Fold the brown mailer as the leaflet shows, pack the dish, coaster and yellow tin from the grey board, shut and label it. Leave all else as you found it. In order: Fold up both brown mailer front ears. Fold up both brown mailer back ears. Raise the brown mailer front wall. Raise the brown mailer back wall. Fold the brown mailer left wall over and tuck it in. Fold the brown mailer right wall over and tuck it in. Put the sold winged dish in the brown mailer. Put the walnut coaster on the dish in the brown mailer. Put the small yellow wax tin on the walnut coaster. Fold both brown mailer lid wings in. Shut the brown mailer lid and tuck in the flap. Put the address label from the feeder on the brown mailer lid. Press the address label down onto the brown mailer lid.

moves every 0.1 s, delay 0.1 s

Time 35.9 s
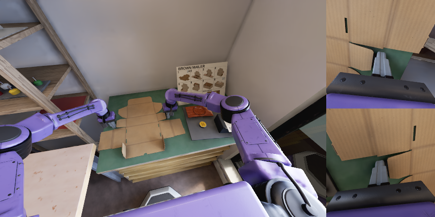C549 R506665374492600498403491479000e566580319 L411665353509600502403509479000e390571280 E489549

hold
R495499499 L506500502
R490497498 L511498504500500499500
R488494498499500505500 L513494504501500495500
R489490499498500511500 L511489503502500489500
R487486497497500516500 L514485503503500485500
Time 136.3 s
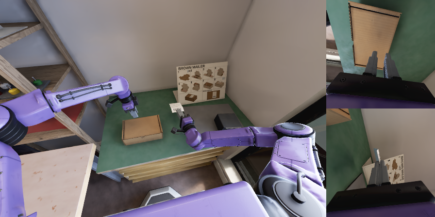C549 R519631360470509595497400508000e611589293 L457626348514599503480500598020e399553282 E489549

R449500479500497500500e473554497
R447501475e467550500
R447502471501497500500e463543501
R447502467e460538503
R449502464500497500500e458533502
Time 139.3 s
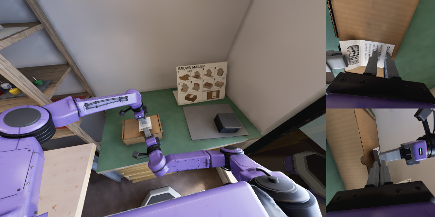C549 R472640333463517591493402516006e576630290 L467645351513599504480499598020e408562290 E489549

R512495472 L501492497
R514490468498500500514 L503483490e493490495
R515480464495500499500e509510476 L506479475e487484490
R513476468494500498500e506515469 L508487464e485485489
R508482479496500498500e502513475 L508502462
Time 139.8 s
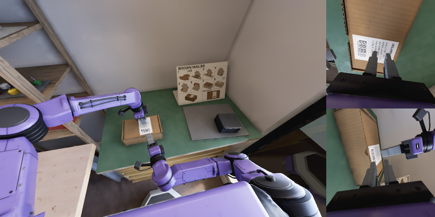C549 R478635318462522590492402520020e580633283 L469640344514599503480500598020e406559287 E489549

Re499506488 L505514472
L503521486
L501521496
hold
L500505499
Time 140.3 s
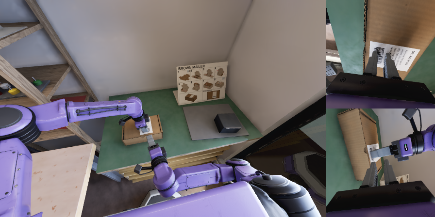C549 R479632315463524590490403522020e581636277 L471645335514599503480500598020e403558285 E489549

hold
hold
hold
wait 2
R499500502
hold
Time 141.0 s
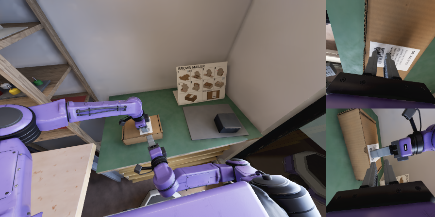C549 R479632315463524590490403522020e581636278 L471646336513599504480499598021e403558286 E489549

hold
hold
R500500500500500500540 L498488499
L495471497499500500514
R500500500 L486459494e483481484
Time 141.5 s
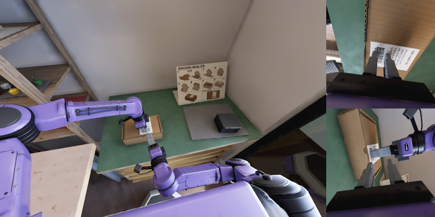C549 R479632315463524590490403522051e581636277 L470643335513599503480500598020e403558285 E489549

L477459488499500500521
L470462485
L468464484500500500513
L467465484
L470467485
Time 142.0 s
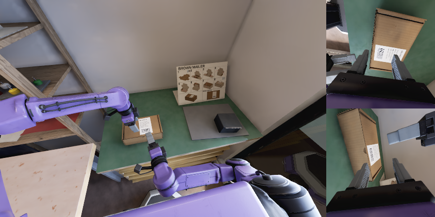C549 R479632315463524590490403522060e581636277 L459625330514599504480499598060e393549276 E489549

L479477490e483496481
Le492500492
hold
L500501501499500500500
L500500500
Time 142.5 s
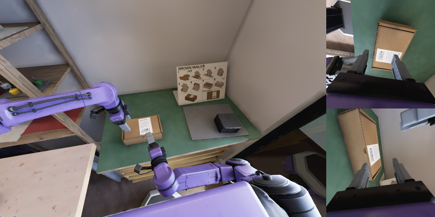C549 R479632315463524590490403522060e581636277 L452618327514599503480500598060e386546268 E489549

hold
hold
hold
hold
R500500499
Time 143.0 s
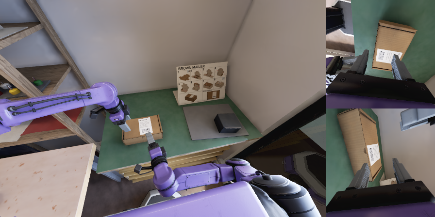C549 R479632315463524590490403522060e581636277 L452618326514599503480500598060e386546268 E489549

R500500499
hold
hold
hold
R523500502504500502500
R546500503509500503500
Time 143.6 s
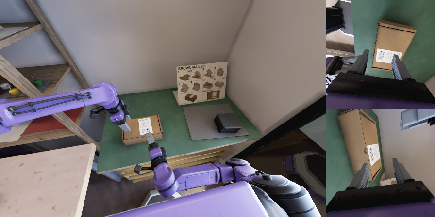C549 R479632315463524590490403522060e581636277 L452618326514599503480500598060e386546268 E489549

R563500504513501505500
R565499504514501506500
R564500504513501506500
R559500504511500505500
R540500503508500503500
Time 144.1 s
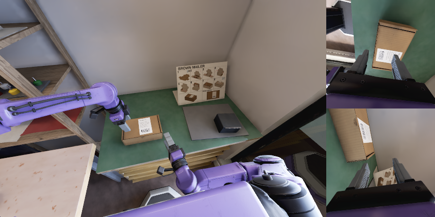C549 R504632316462506592498400505060e607618275 L452618326514599503480500598060e385546268 E489549

R519499501
R505499500501500500500
R500500500
R500500500500500500500
hold
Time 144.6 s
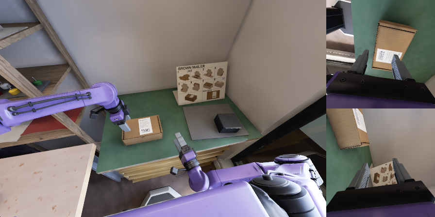C549 R514632317462499592500400499060e616609273 L452618326514599503480500598060e386546268 E489549

R500500500
hold
hold
hold
hold
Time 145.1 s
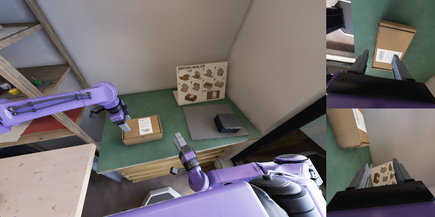C549 R514632317462498592500400498060e615609273 L452618326514599503480500598060e386546268 E489549

hold
hold
hold
hold
hold
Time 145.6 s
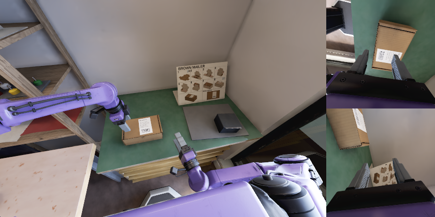C549 R514632317462498592500400498060e615609273 L452618326514599503480500598060e386546268 E489549

done
